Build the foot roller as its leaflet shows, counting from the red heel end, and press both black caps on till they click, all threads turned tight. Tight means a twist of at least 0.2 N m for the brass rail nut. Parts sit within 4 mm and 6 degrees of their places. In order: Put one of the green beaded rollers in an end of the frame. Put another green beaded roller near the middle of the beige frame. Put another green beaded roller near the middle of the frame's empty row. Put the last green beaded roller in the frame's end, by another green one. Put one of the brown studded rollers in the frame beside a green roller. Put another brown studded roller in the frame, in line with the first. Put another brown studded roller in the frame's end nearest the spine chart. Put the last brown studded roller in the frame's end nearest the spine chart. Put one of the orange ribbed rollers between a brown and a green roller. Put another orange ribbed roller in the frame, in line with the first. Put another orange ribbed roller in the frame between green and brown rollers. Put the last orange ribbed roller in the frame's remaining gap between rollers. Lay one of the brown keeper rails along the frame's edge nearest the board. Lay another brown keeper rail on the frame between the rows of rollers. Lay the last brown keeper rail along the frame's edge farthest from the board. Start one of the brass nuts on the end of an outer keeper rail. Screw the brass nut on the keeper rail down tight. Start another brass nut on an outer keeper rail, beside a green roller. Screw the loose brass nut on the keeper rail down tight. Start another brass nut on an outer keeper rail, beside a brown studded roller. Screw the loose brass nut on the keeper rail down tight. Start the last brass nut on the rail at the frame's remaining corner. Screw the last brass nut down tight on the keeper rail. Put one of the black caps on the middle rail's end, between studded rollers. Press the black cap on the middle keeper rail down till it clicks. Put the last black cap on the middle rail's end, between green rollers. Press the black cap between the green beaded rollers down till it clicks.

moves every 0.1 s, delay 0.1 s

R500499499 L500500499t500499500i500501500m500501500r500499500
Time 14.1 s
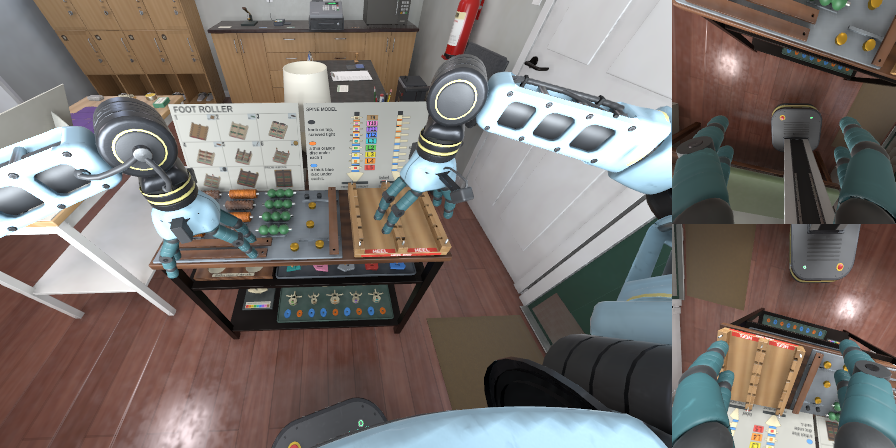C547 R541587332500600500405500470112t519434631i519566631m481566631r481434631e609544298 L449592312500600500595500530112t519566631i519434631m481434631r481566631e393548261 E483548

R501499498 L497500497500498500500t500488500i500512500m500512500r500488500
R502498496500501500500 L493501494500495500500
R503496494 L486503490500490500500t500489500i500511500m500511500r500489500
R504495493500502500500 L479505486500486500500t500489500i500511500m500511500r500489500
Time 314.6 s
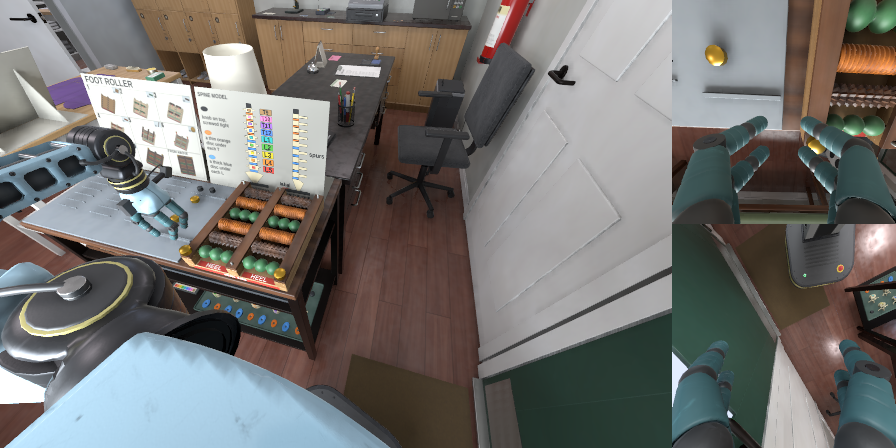C548 R603575246500600500426500567112t519434631i519566631m481566631r481434631e619549177 L399615349501600499600499504033t519525631i519475631m481476631r481524631e389550273 E533549

L485500531501440501500e503504526
L485500531500440501500e505503529
L485499531500440501500e506503529
L485500530500440501500e507504528
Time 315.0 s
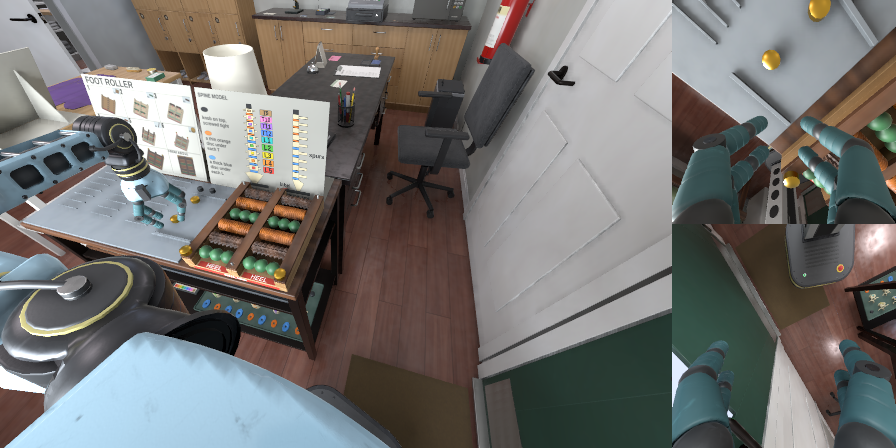C548 R603576246500600500426500567112t519434631i519566631m481566631r481434631e619549177 L395616359501600499579499562033t519525631i519475631m481476631r481524631e390551283 E533549

L487500527501440502500e507504525
L489502523501440502500e507503523
L490504520501442502500e507503520
L491508518501447501500e507504519
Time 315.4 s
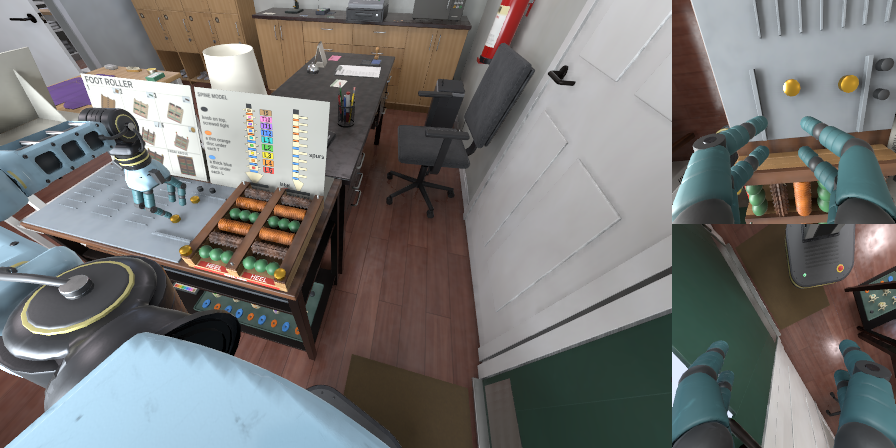C548 R603576246500600500426500567112t519434631i519566631m481566631r481434631e619549177 L390617367501600500521500598033t519525631i519475631m481475631r481524631e393553292 E533549

L491518518501463501500
L491527517
L493527512
L496521506
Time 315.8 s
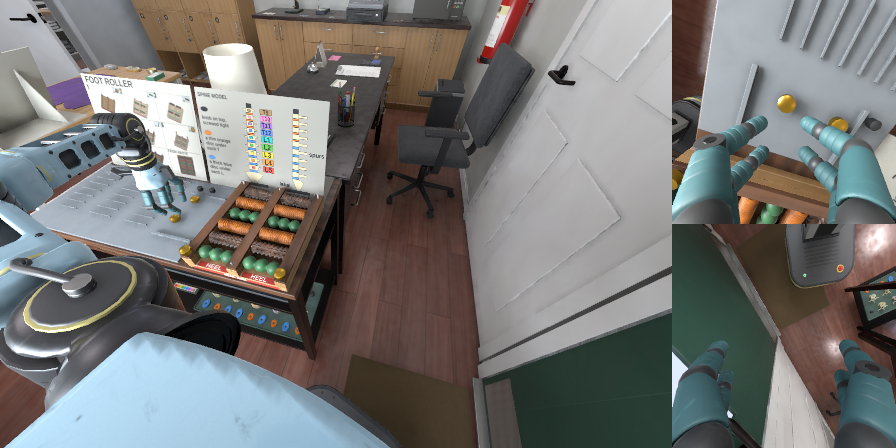C548 R603575246500600500426500567112t519434631i519566631m481566631r481434631e619549176 L387625374500600500488500599033t519525631i519475631m481475631r481524631e396555299 E533549

L499512501
hold
L500502499
hold
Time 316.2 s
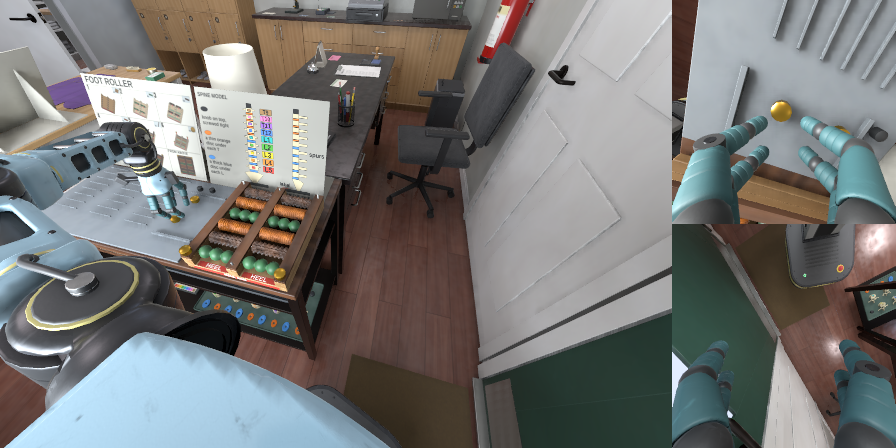C548 R603575246500600500426500567112t519434631i519566631m481566631r481434631e619549177 L387627374500600500488500599033t519525631i519475631m481475631r481524631e396555300 E533549

hold
hold
hold
L499508497t500501500i500499500m500498500r500502500
L498517496
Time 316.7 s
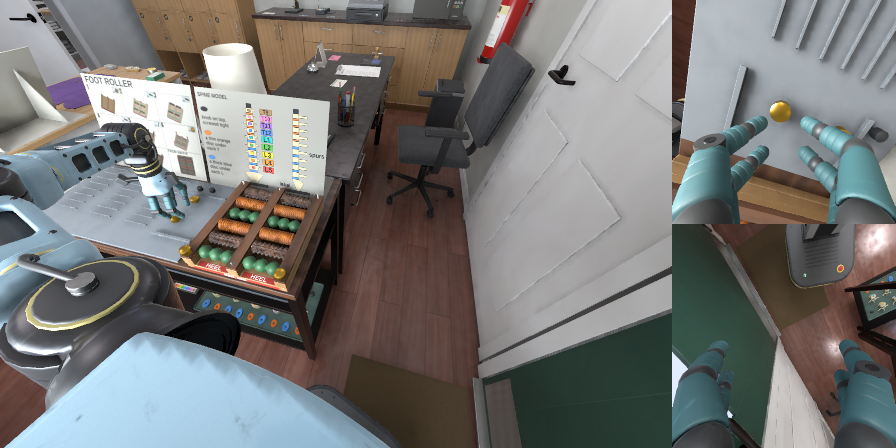C548 R603575246500600500426500567112t519434631i519566631m481566631r481434631e619549177 L387628374500600501488499599033t519525631i519475631m481475631r481525631e396555300 E533549

L498520496m500499500
L498517497
L499510498
L500505498
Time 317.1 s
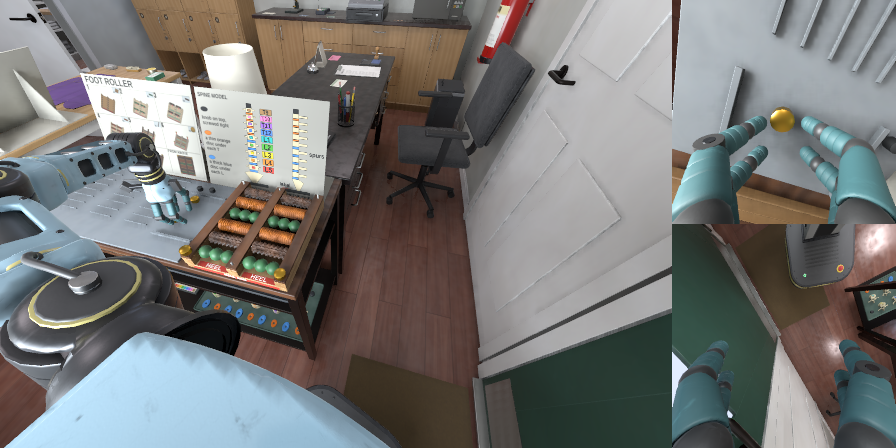C548 R603575246500600500426500567112t519434631i519566631m481566631r481434631e619549177 L386634373500600500488500599035t519526631i519474631m481474631r481526631e397556301 E533549

hold
hold
hold
Lt500495500i500506500m500506500r500495500
Lt500496500i500504500m500504500r500496500
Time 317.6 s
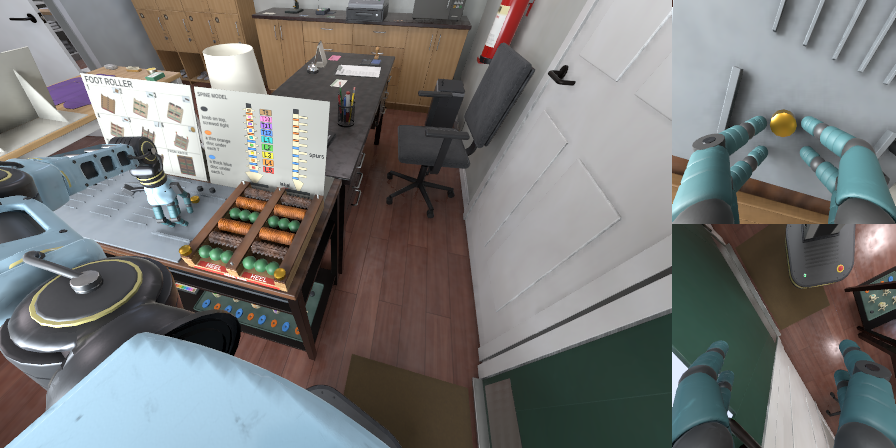C548 R603575246500600500426500567112t519434631i519566631m481566631r481434631e619549177 L387635373500600500488500599033t519525631i519475631m481475631r481525631e397556301 E533549

L500499499t500496499i500507498m500507498r500494498
Lt500497500i500505500m500505500r500496500
Lt500496500i500505500m500505500r500496500
Lt500502501i500499501
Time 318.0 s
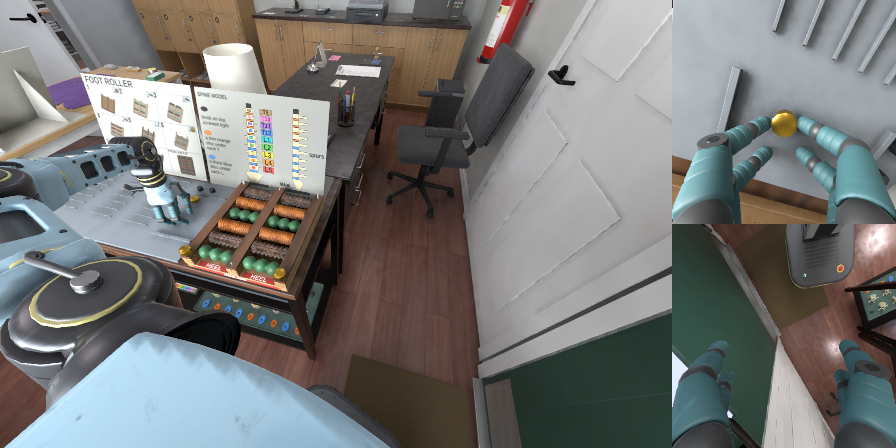C548 R603575246500600500426500567112t519434631i519566631m481566631r481434631e619549177 L386635373500600500488500599024t519520631i519480631m481482631r481520630e397556301 E533549

Lm500504500r500497501
Lr500496500
hold
Lt500496499i500507498m500504499r500497499
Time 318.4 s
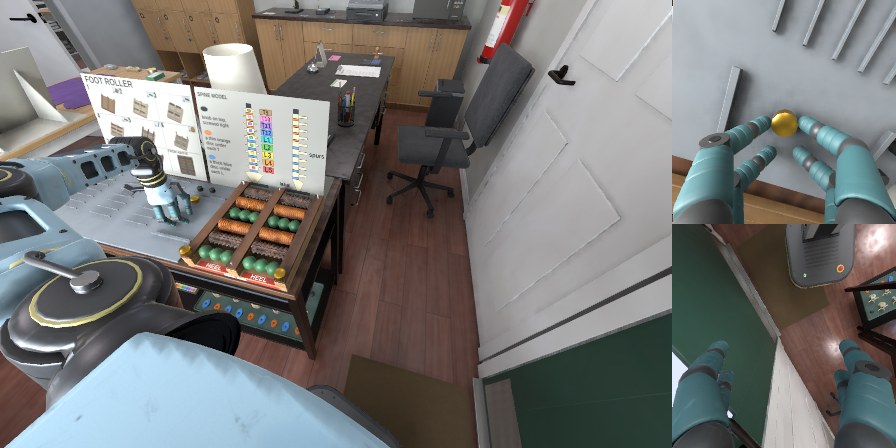C548 R603575246500600500426500567112t519434631i519566631m481566631r481434631e619549177 L387635373500600500488500599028t519523631i519479632m481485631r481516631e397556301 E533549

Lt500492498i500512496m500508497r500493497
Lt500495500i500506500m500500501r500499501
Lt500498499i500503499m500501500r500499500
Lt500495499i500508498m500504499r500496499
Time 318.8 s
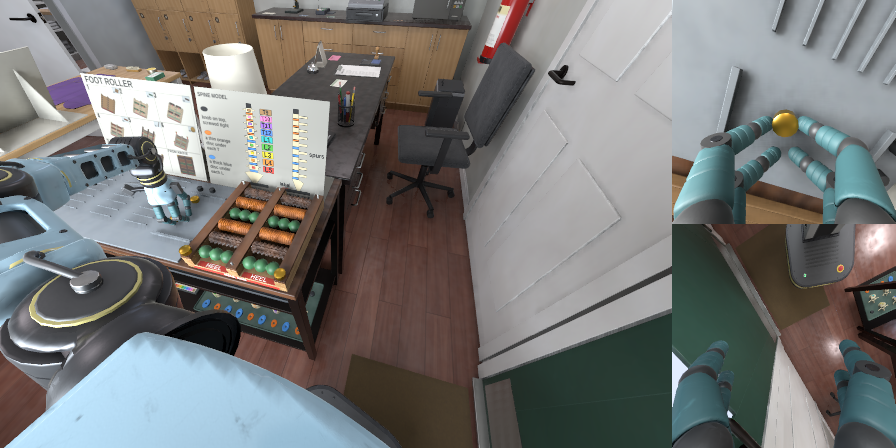C548 R603575246500600500426500567112t519434631i519566631m481566631r481434631e619549177 L387635373500600500488500599023t519521631i519481631m481489630r481513630e397556301 E533549

Lt500492497i500514495m500510496r500490496
Lm500509496
L500497499t500491497i500514495m500507497r500492497
L500487499i500514495
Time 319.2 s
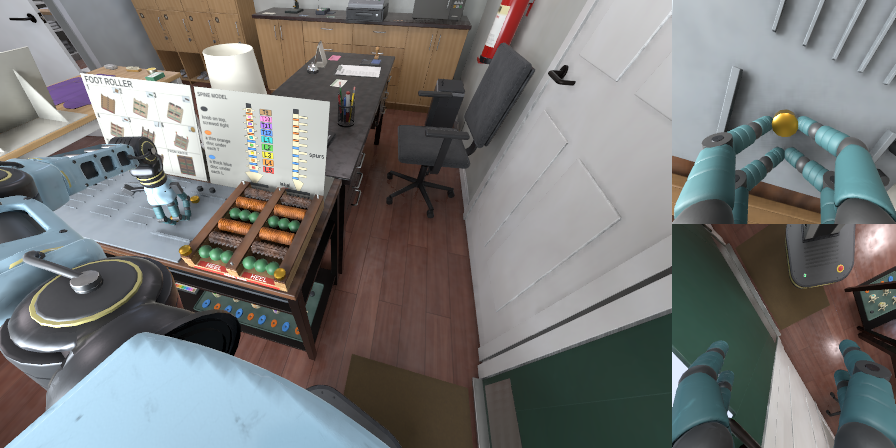C548 R603575246500600500426500567112t519434631i519566631m481566631r481434631e619549177 L386635373500600500488500599021t519520631i519482631m481494628r481507628e397556301 E533549

L501474499
L508458500r500495498
L518448501
L536454503
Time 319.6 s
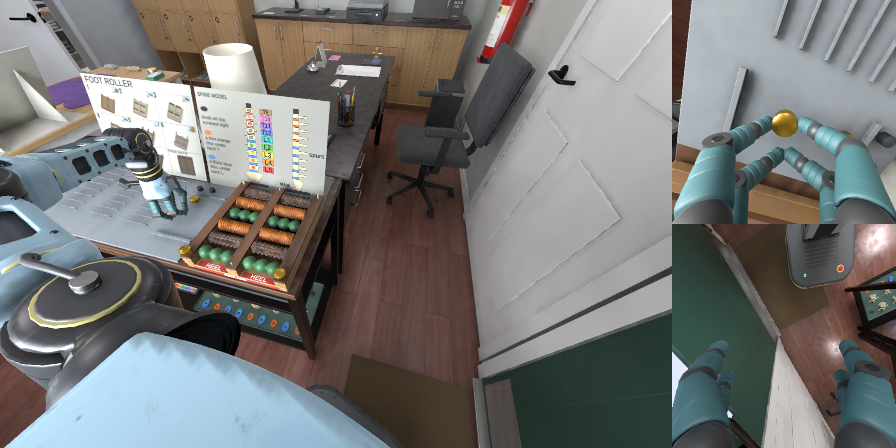C548 R603575246500600500426500567112t519434631i519566631m481566631r481434631e619549177 L389623374500600501488499599021t519519630i519482631m481494628r481507628e396554298 E533549

L552468505
L564483507
L570492508
L572497508500499499500
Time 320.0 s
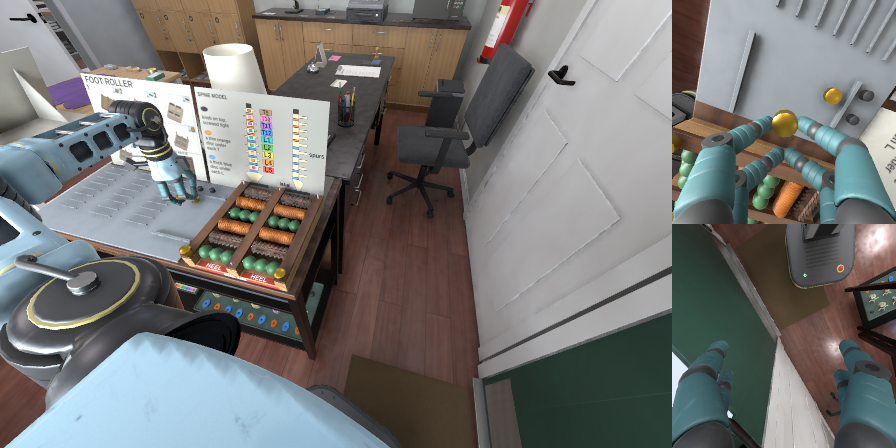C548 R603575246500600500426500567112t519434631i519566631m481566631r481434631e619549177 L408615376499600501488499599021t519519630i519482631m481494628r481507628e397554300 E533549

L572499508
L572499507
L572500507
L572500507
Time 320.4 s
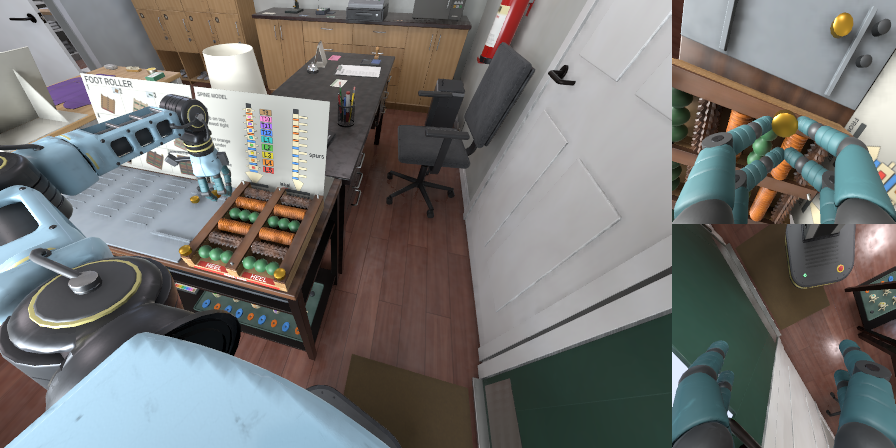C548 R603575246500600500426500567112t519434631i519566631m481566631r481434631e619549177 L432615379500600501487499599021t519519630i519482631m481494628r481507628e402556309 E533549

L571500508
L572499508e532506533
L572499508e536504533
L571499508
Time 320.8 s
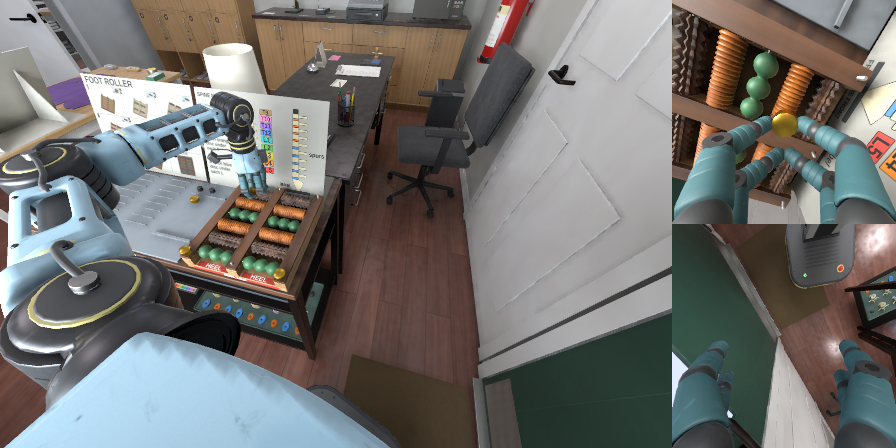C548 R603576246500600500426500567112t519434631i519566631m481566631r481434631e619549176 L453616382500600500487500599021t519519630i519482631m481494628r481507628e412559319 E533549

L571498508
L571498508
L570499507
L563499506
